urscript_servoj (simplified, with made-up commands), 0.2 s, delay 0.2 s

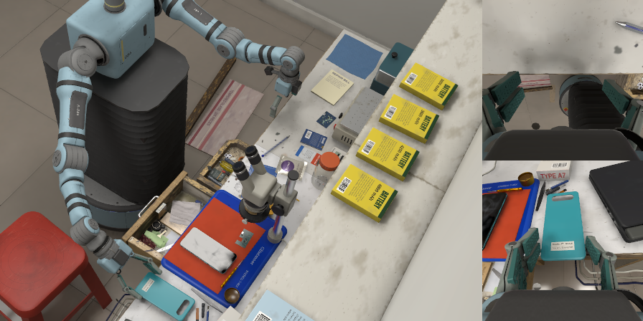R joints 45 51 40 74 -58 -43, 558 -581 36, 81 7 -59, 0 -99 -12, 74. L joints 69 0 46 0 -114 0, 552 212 39, 0 0 -100, 0 -100 0, 120. Torso joints 169. Camera 1024 -1138 1739, -23 52 -83, 85 52 10
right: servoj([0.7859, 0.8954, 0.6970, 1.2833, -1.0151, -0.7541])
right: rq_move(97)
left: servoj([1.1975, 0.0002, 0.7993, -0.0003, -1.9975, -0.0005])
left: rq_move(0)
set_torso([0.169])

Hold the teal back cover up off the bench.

right: servoj([0.7723, 0.9145, 0.7469, 1.2873, -1.0345, -0.7133])
right: rq_move(117)
left: servoj([1.1960, 0.0002, 0.8028, -0.0002, -1.9987, -0.0005])
